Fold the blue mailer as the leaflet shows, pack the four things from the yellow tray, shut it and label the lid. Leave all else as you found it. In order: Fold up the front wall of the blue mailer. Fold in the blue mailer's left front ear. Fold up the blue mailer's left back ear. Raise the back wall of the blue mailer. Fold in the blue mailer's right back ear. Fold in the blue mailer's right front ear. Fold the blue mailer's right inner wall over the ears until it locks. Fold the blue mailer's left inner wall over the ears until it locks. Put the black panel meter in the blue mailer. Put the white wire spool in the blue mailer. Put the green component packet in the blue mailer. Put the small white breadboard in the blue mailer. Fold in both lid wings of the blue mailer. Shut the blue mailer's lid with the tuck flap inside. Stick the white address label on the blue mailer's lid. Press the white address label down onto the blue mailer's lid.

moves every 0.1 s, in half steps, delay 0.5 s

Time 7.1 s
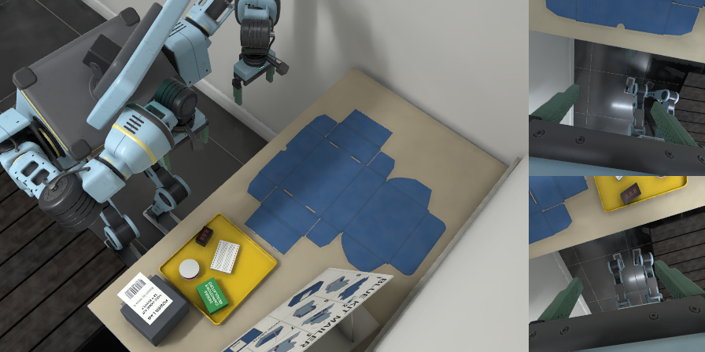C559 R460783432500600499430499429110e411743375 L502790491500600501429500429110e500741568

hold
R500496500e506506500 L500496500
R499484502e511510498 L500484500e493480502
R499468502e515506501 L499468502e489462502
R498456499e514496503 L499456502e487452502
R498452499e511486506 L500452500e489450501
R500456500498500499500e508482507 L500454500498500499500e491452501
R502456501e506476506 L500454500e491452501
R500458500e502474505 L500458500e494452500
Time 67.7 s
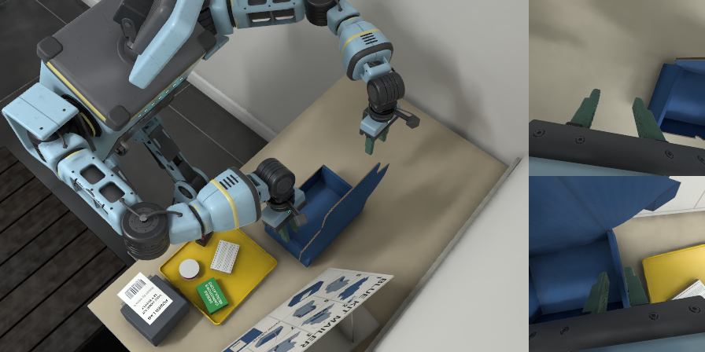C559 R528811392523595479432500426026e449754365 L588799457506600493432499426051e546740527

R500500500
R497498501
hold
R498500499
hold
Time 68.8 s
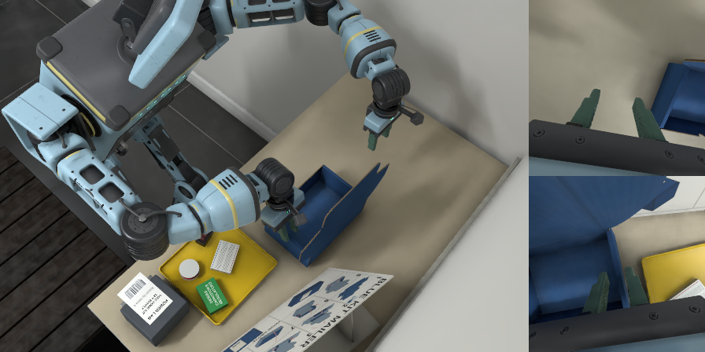C559 R528811392523595479432500426026e449754365 L588799457506600494432500426051e546740527

R483502488 L483502488 B504510500
R480500485 L480500485 B504512500
R476500483 L478500484 B504513500
R476500483 L476500483 B505513501
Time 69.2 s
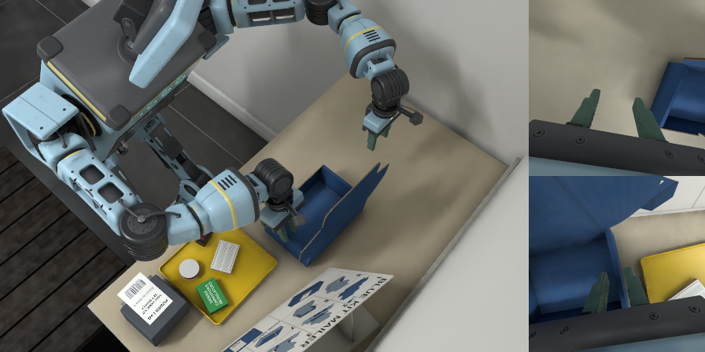C559 R528811392523595479432500426026e448754364 L587799457506600494432500426051e547740528

R474500483 L475500481 B505514501
R473502480 L473500480 B505515500
R474502483 L474502483e498492495 B505515500
R475500485 L476500483e497488490 B505514500
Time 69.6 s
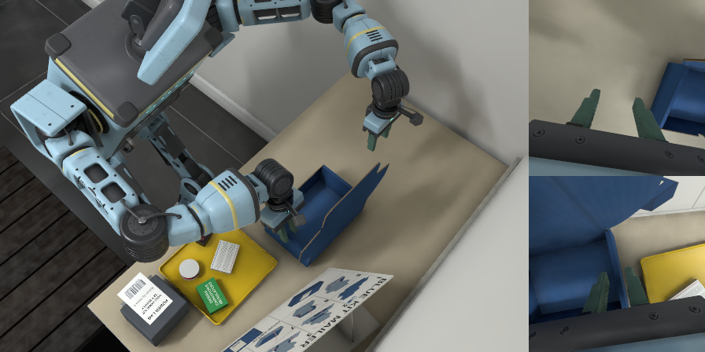C559 R527811392523595479432500426026e449753363 L587799457506600494433500426051e551739530

R476500483 L477500481 B505513500
R478502484 L476502483 B505512500
R481498487 L482498485 B504510501
R484500490 L486500491 B503508501
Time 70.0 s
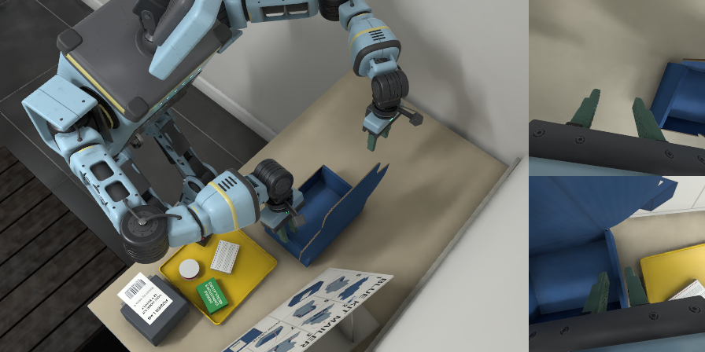C559 R528811392523595479433500426026e449753363 L587799457506600494432500426051e557738532

R488500492 L487500494 B502506500
R492500493 L489500494 B501505500
R495500496
hold
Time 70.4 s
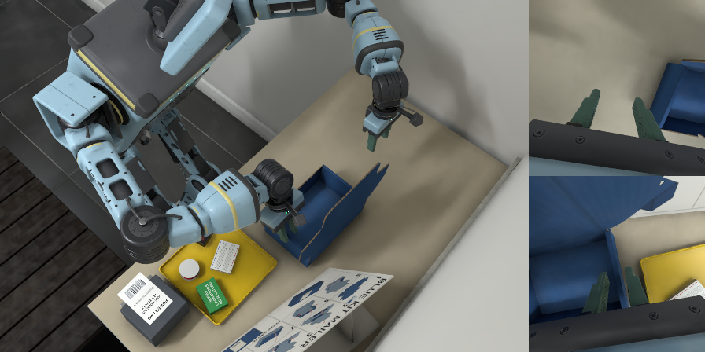C559 R528811392523595479433500426026e449753363 L588799457506600494433500426051e561737533

hold
L501500498
hold
hold
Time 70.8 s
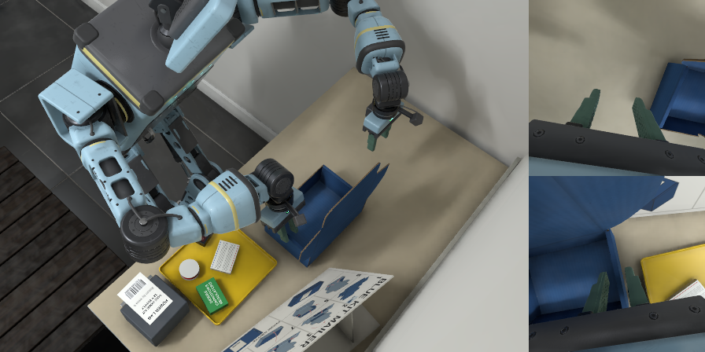C559 R528811392523595479433500426026e449753363 L587799457506600494433500426051e563737534

hold
hold
R470482502502520501523
R438470508504542501500
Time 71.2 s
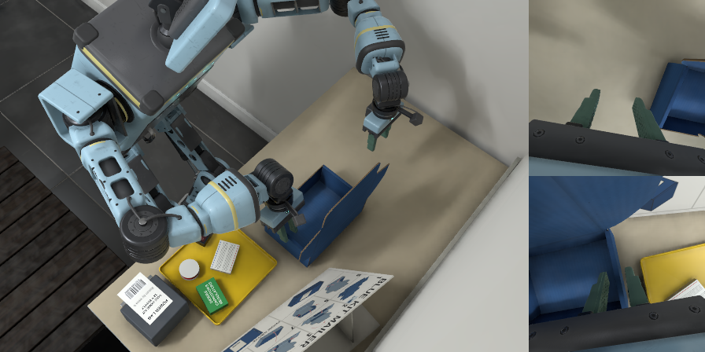C559 R527811391523595479433500426026e449753363 L587799457506600494433500426051e563737534

R411480512508558501500
R394500514510568501500
R387510514509574503500
R387512516509576503500
R386512518509576503500e448506480
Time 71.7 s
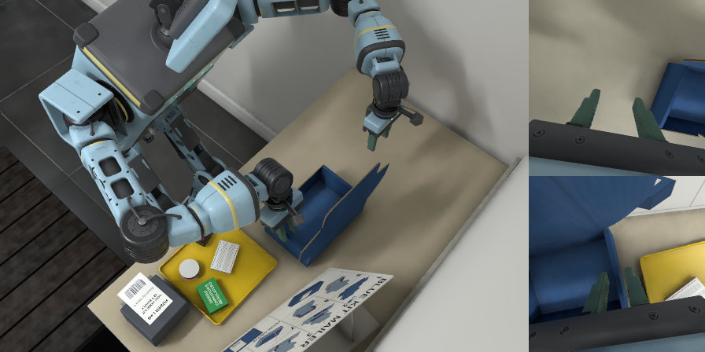C559 R523809392521595478426501433033e446752362 L588800457506600494433500426051e563737534

R384510517509576503500e445504483
R384510517509576503500e436508482
R395512517509570503500
R433508511505546504500
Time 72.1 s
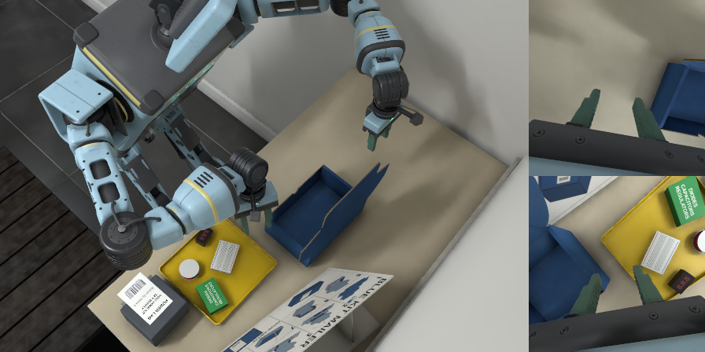C559 R498809395507597477401503484049e436753357 L587799457506600494433500426051e563737534

R475502504
hold
hold
R501534498
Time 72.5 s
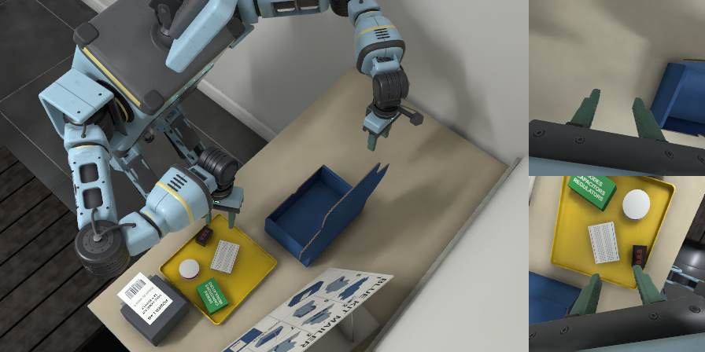C559 R477811398496598482405502532049e423755353 L587799457506600494433500426051e563737534

R499564497500502500500
R499572497
R501562498
R501550498
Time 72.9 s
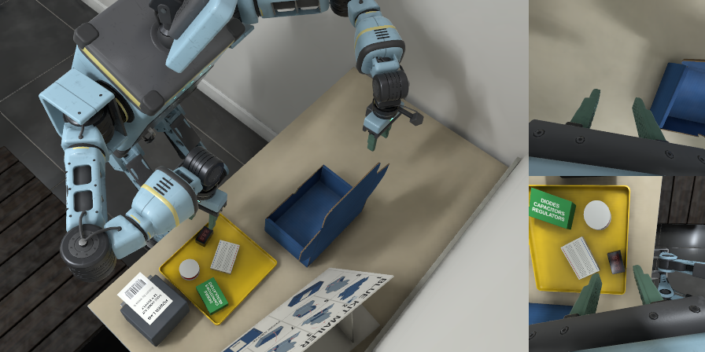C559 R471811399492598484411500545049e421755353 L588799457506600494433500426051e563737534

R501540498500500500496e501516503
R500522500e500504500
R500508500500500500496
R500500500
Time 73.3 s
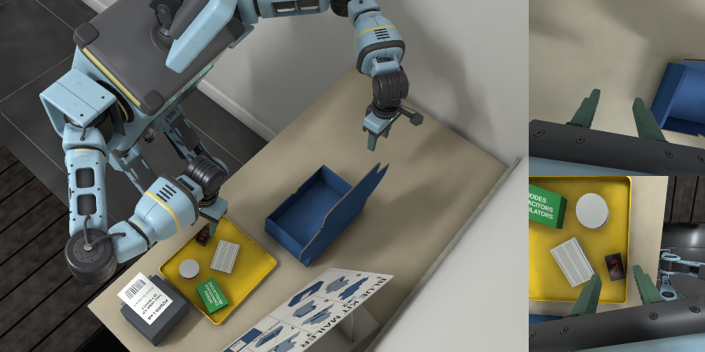C559 R471823399492598484411500546049e421763353 L587799457506600494433500426051e563737534

R500500500500500500496
hold
R500500500501500498496
hold
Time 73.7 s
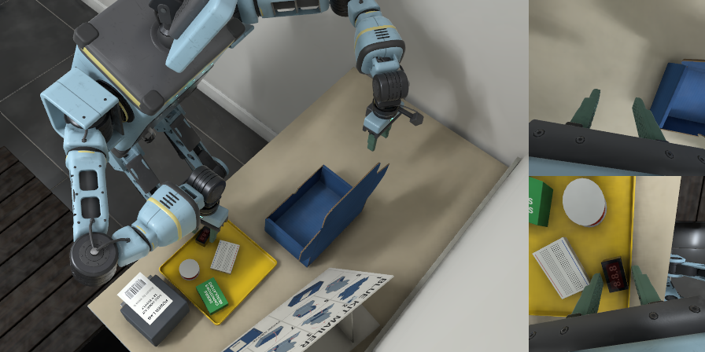C559 R471830399492598484411500546041e421765353 L587799457506600494433500426051e563737534

R500500500500500500496
hold
R500500500500500500496
hold
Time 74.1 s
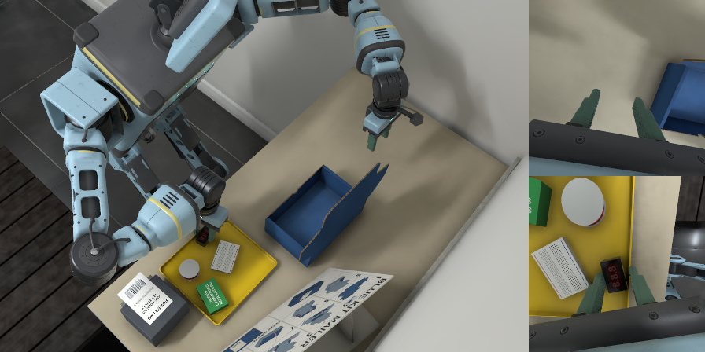C559 R471830399492598484411500546034e421765353 L587799457506600494433500426051e563737534

R500500500500500500496
hold
R500500500500500500505
hold
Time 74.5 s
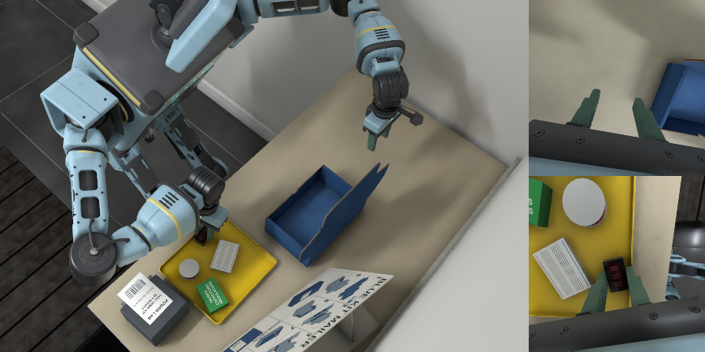C559 R471830399492599485411500546028e421765353 L587799457506600494433500426051e563737534

hold
R500450500
R504402501
R518390504500492500500
R538406507499478502500e536448506
R571440508499454502500e561460515
R600474511500434500500
R615494516500424500500
R619498516501422498500
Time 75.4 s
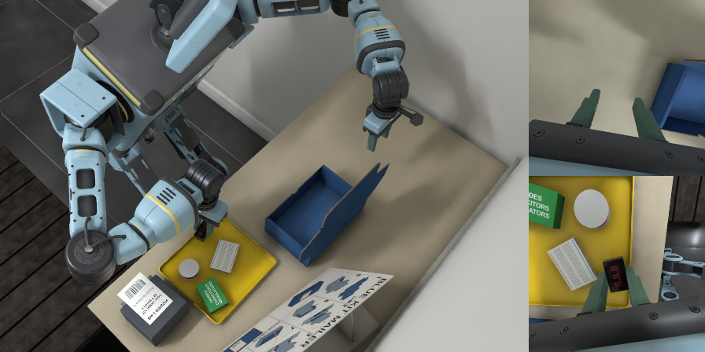C559 R472814399493599485410501544028e422758353 L587799457506600494433500426051e563737534

R621502516501422498500
R621502516499422497500
R619504518499422497500
R611510517499426497500
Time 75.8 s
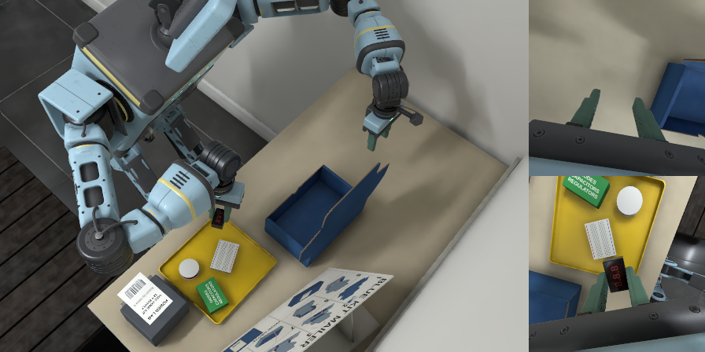C559 R492806402499599483400499502028e437752357 L587799457506600495433500426051e563737534

R578538512499448497500
R544568507501472498500e520530515
R516586501
R505586498
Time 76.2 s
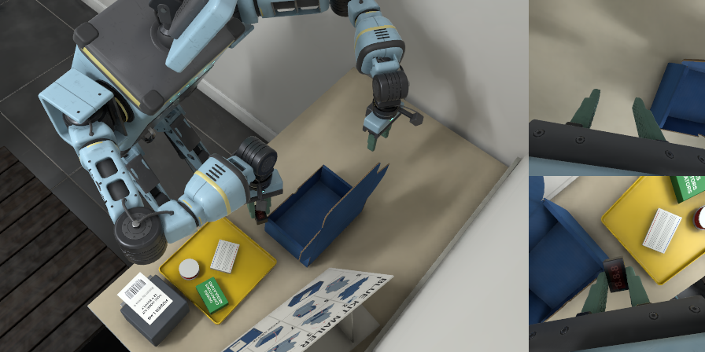C559 R517806406508599486415499447028e452753365 L587799457506600494433500426051e563737534

R500572500
R500552500
R500528500
hold
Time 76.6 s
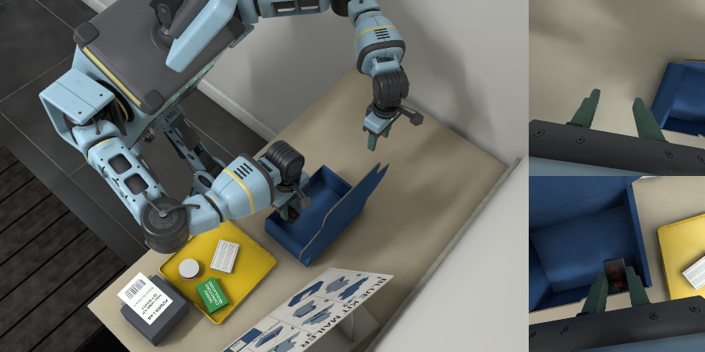C559 R529816408512599489432500427028e459759370 L587799457506600494433500426051e563737534

hold
hold
hold
hold
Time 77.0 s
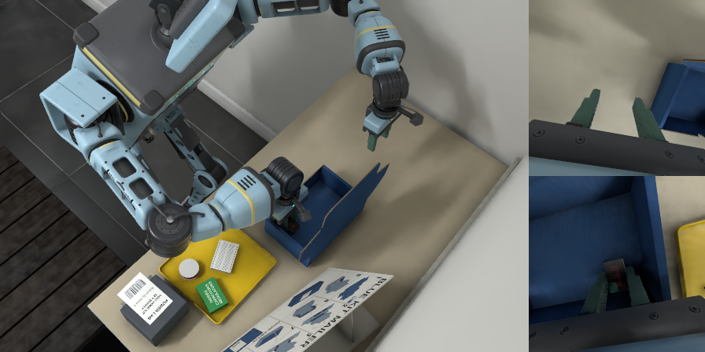C559 R529830407513599489432500427028e459765371 L587799457506600494433500426051e563737534

R498498499
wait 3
R502500501500500500510
R502500501500500500509
R500500500
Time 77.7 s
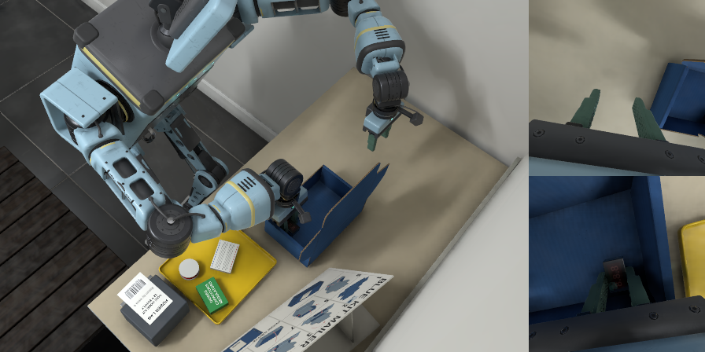C559 R529830407513599489432500427028e459765370 L587799457506600494433500426051e563737534

hold
R500472500
R500422500
R489390494500500500534
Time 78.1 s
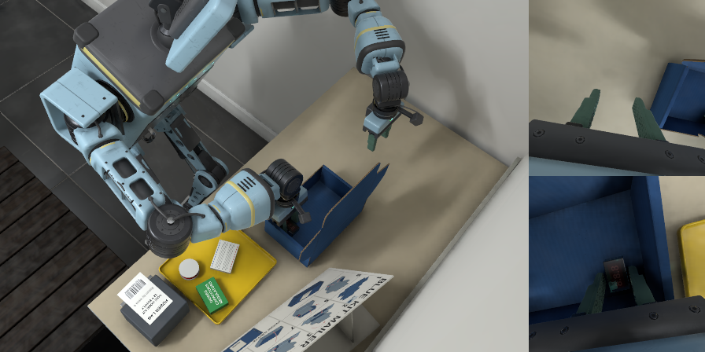C559 R529830407513599489432500427037e459765371 L587799457506600494433500426051e563737534

R469394485
R442426472
R413470457
R393502448
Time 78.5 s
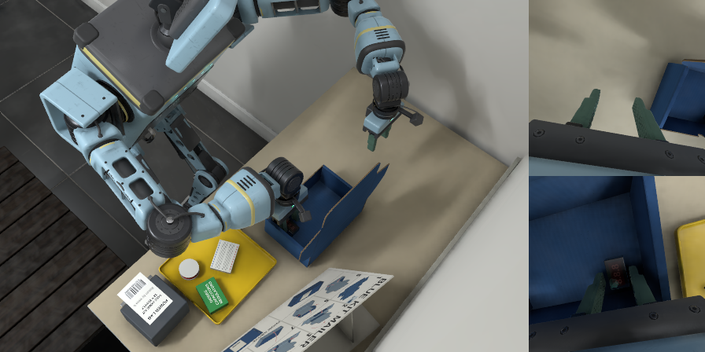C559 R529823407513599489432500427037e459761370 L587799457506600494433500426051e563737534

R388510444500498500500e388500451
R387510446e381498459
R387510446
R388510444
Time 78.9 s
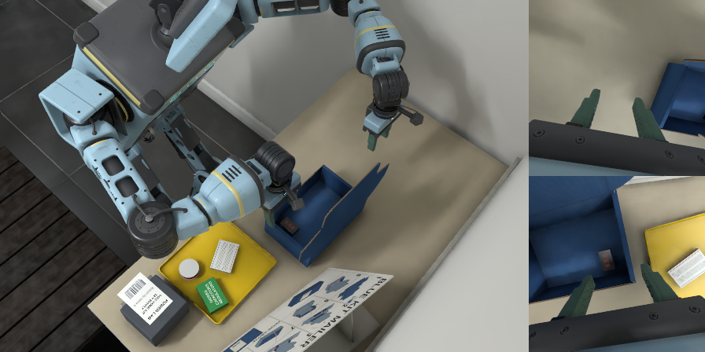C559 R517807402513598488432500427071e448753362 L588799457506600494433500426051e563737534

R388510444
R389510447
R389510447
R413506457
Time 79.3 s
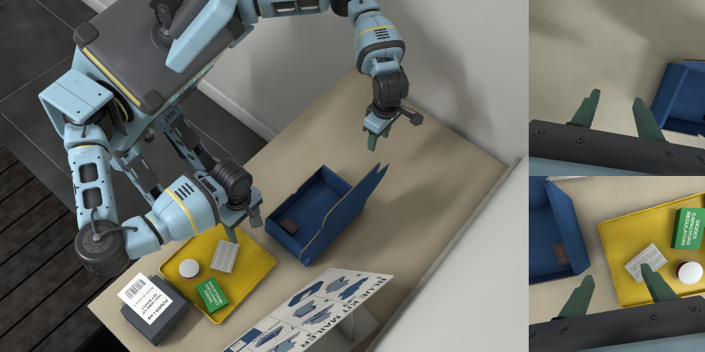C559 R490809388513598489432501426071e421754353 L587799457506600494433500426051e563737534

R457502479
hold
hold
hold
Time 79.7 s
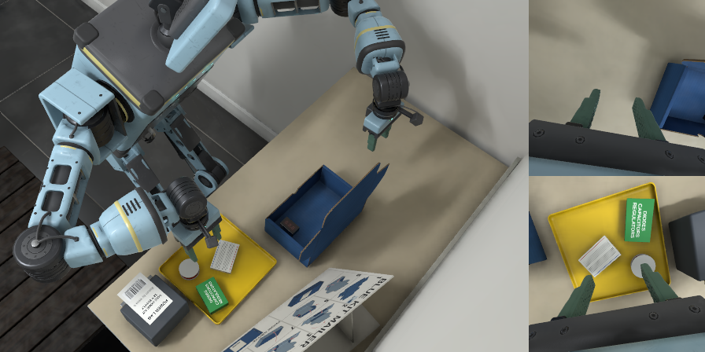C559 R466811377513598489432501426071e391756353 L587799457506600494433500426051e563737534

hold
R499538497
R499574497
R497580497e502518501
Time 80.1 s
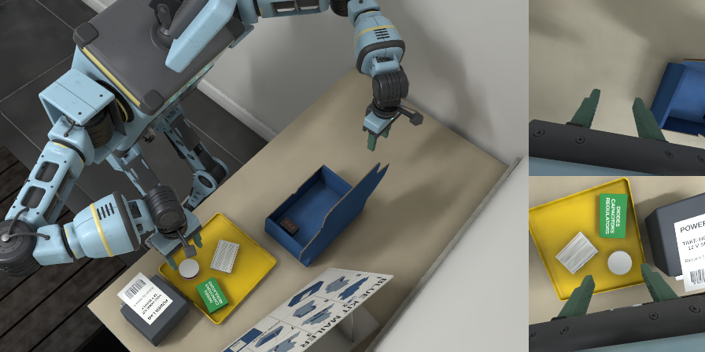C559 R464811375513599489433501426071e384756355 L588800457506600494433500426051e563737534

R499566497498500499500e509510499
R500554500e509512499
R499544502500500500497
R500524500
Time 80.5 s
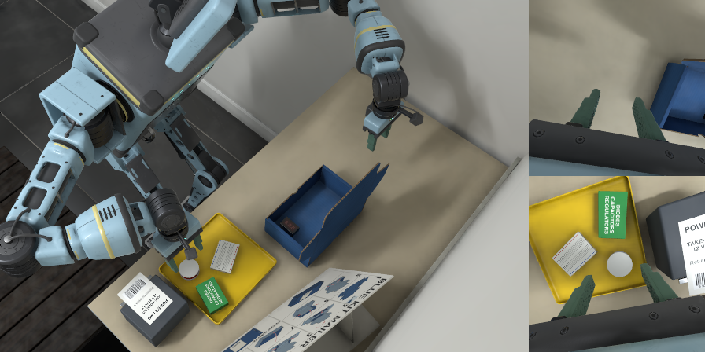C559 R463819375513599489432501426071e384758355 L587799457506600494433500426051e563737534

hold
R500500500500500500497
hold
R500500500500500500497
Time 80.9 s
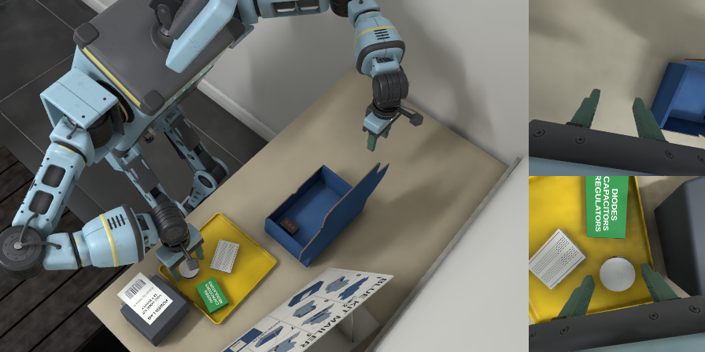C559 R463831375513598488432500426071e386761354 L587799457506600494433500426051e563737534

hold
R500500500500500500497
hold
R500500500500500500497
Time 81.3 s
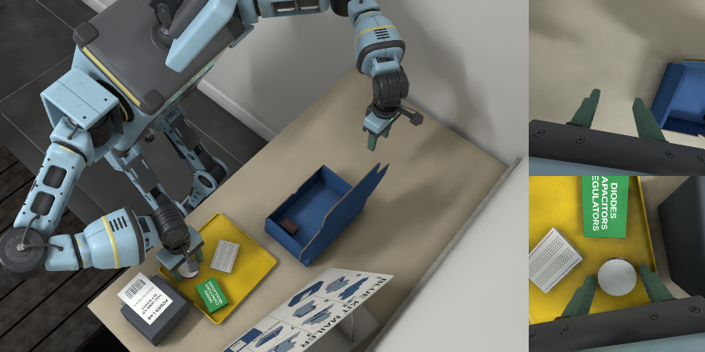C559 R463832375513599489432500426065e386761354 L587799457506600494433500426051e563737534

hold
R500500500500500500497
hold
R500500500500500500497
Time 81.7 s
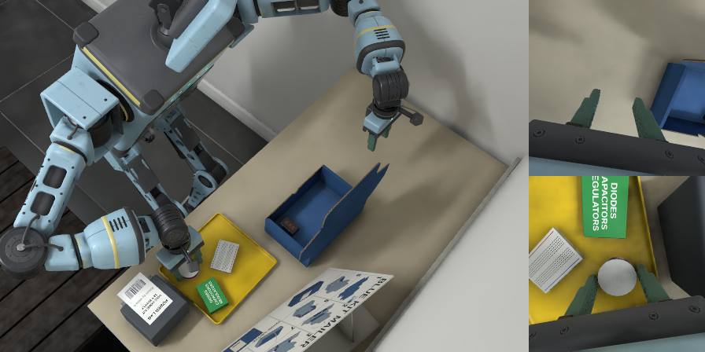C559 R463832375513599489432500426056e386761354 L587799457506600494433500426051e563737534

hold
R500500500500500500497
hold
hold
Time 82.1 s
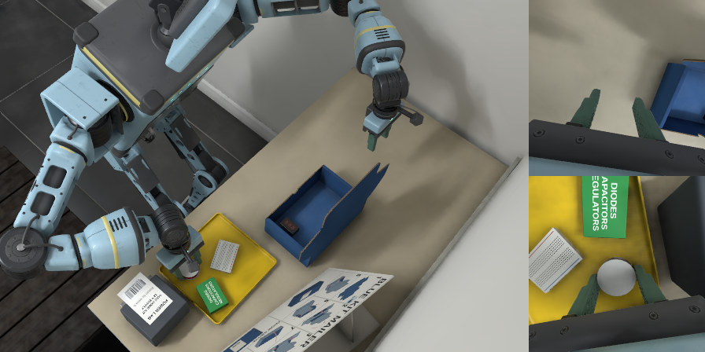C559 R463832375513599489432500426052e386761354 L587799457506600494433500426051e563737534

R500446500
R504394501
R518378510
R537394521
R571434539e593474481
R597472555e629482483
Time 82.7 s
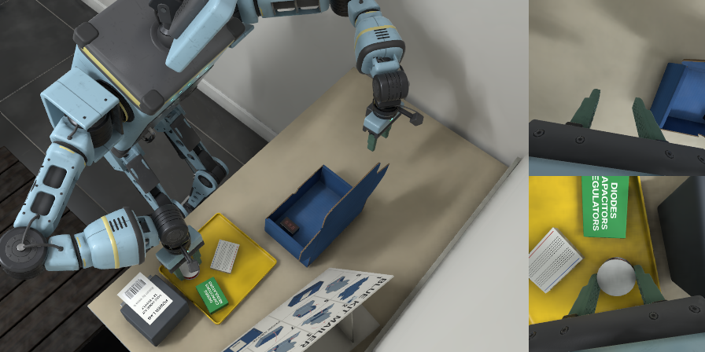C559 R463828375513599489432500426051e385760354 L587799457506600494433500426051e563737534

R609492563e647490496
R611498564e645492510
R609502563
R609502563
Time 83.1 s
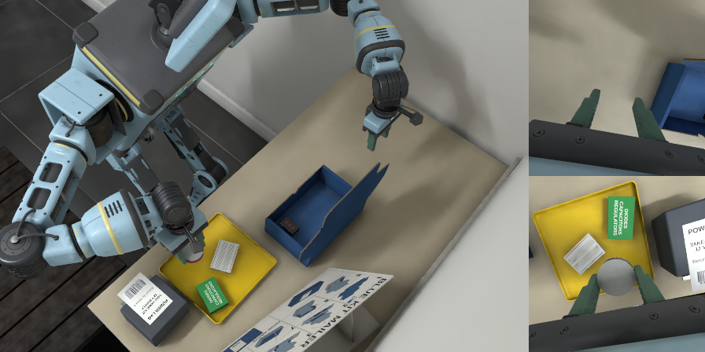C559 R471807380513598489432500426051e395754352 L587799457506600494433500426051e563737534

R611500564
R609500563
R609500563
R610500561e602496567
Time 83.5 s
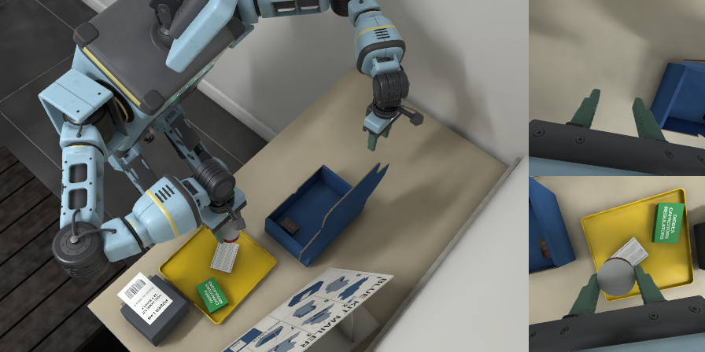C559 R498806395512599488432499426051e426752354 L587799457506600494433500426051e563737534

R610502561e597494576
R605510557
R575542541
R542574521
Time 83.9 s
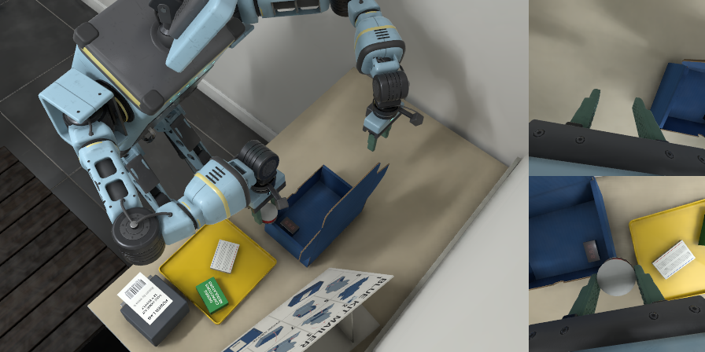C559 R519806407512599488432499426051e452753365 L587799457506600495433500426051e563737534

R518592504
R504594499
R501580498
R500558500
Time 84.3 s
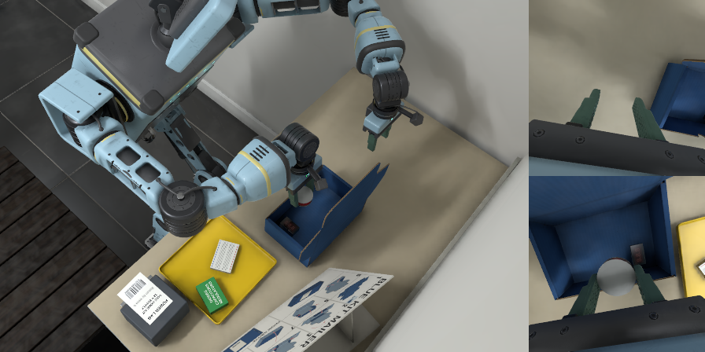C559 R540812420512599488432499426051e470754380 L588799457506600494433500426051e563737534

R498530499
hold
hold
hold
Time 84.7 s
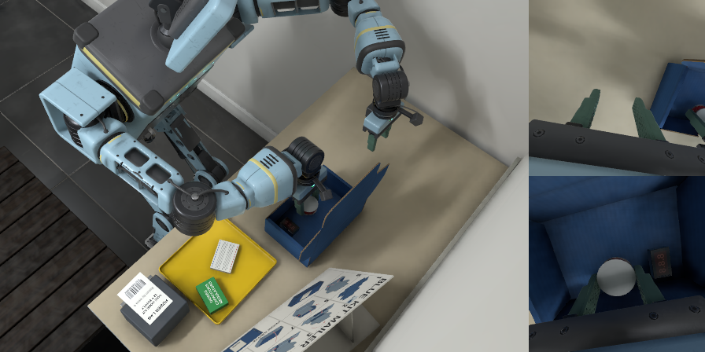C559 R542828420512599488432500426051e471764383 L587799457506600494433500426051e563737534

R500500500500500500509
hold
hold
hold
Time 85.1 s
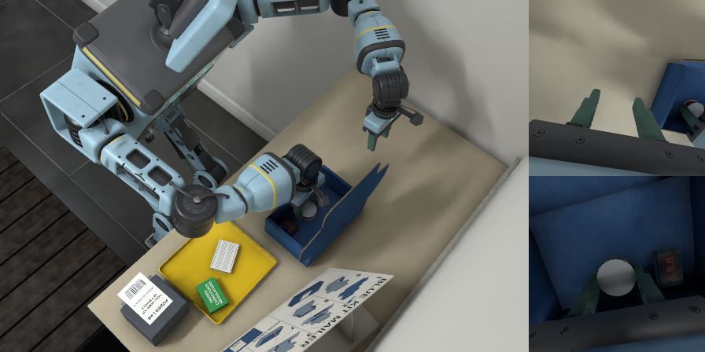C559 R541832420513598488432500426051e471766383 L587799457506600494433500426051e563737534

R500490500
R500446500
R499398497500500500516
R489380488500502500500
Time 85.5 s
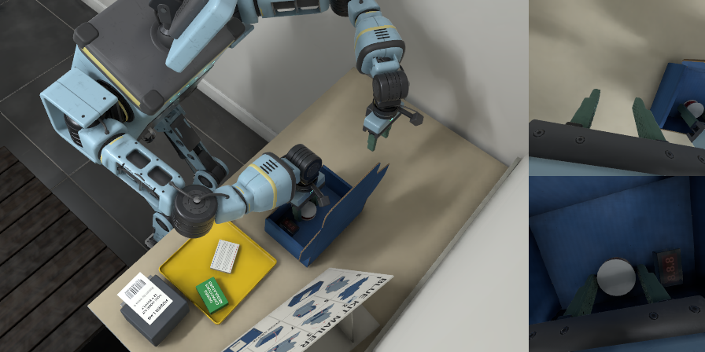C559 R541832420513598488432500426060e471766383 L587799457506600494433500426051e563737534

R472394471500504500500
R445440445500506500500
R422484420502510501500
R409506407502512501500
R407508409500512500500
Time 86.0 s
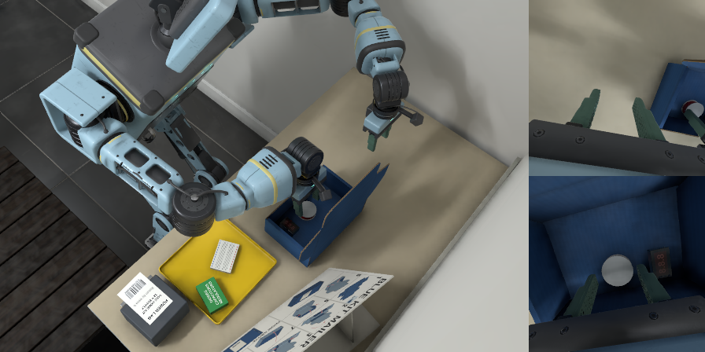C559 R541818420513598488432500426068e470757381 L587799457506600494433500426051e563737534

R408508411499510502500
R409508409499510502500e391500448
R409508409499512502500e390498458
R409508409499512502500e388500468
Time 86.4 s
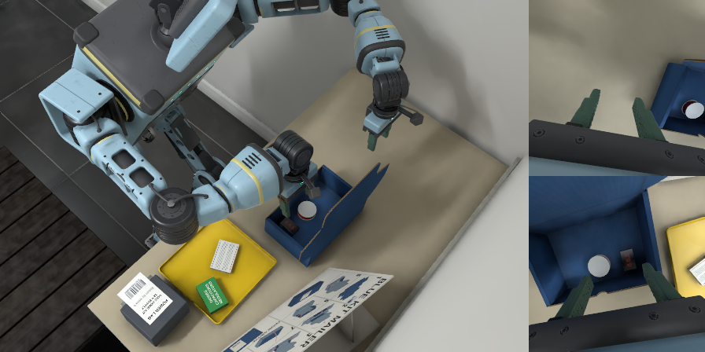C559 R526807404513598488427501431076e455753367 L587799457506600494433500426051e563737534

R410506410500510500500
R409510409500512500500
R409508409499512502500
R415506416499510502500
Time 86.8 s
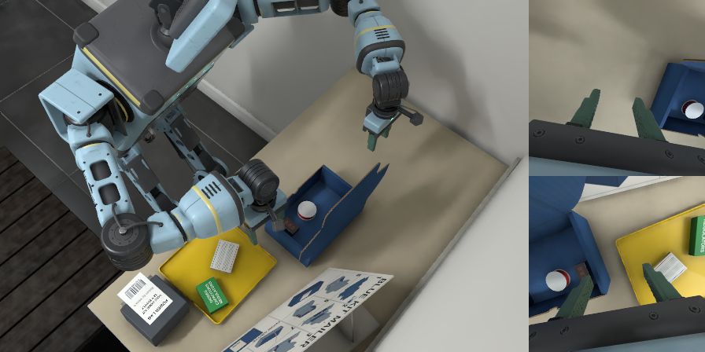C559 R506809384511598487422500438076e431754355 L587800457506600495433500426051e563737534

R446504448
hold
hold
hold
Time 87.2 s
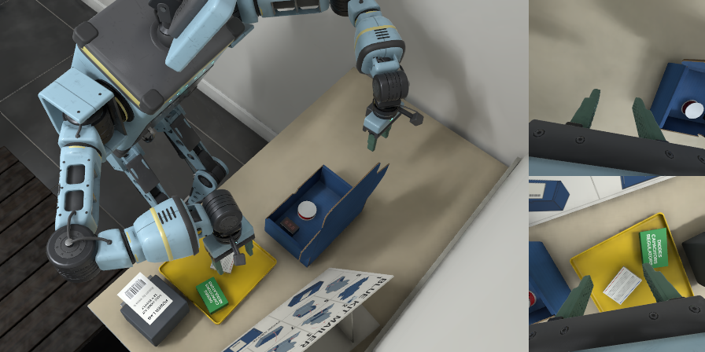C559 R488810367511598486417501444076e406755351 L587799457506600494433500426051e563737534

R500500500500502500500
hold
R500518500500500500503
R501548498500500500500
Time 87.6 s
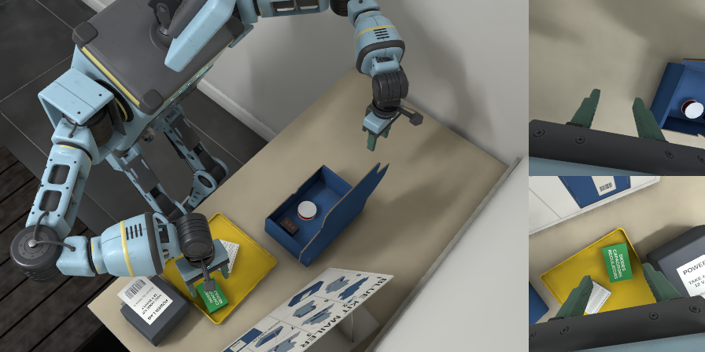C559 R479811358510598486416500446076e398755352 L587799457506600494433500426051e563737534

R499568497500502500500
R499566497e506516500
R498556499
R500546500
